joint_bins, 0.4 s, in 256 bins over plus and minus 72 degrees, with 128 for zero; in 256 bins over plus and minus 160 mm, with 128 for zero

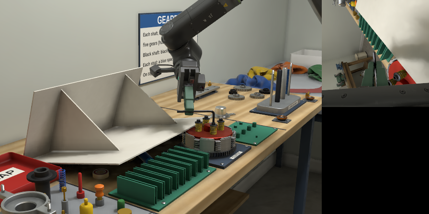R joints -5 50 77 59 78 -38, 538 191 119, -20 82 -54, 16 -51 -84, 4. Torso joints 499. Base. Camera 374 1208 394, 22 -94 -26, -97 -23 1

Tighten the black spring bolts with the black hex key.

128 128 128 128 128 128 45 128 128 128 128
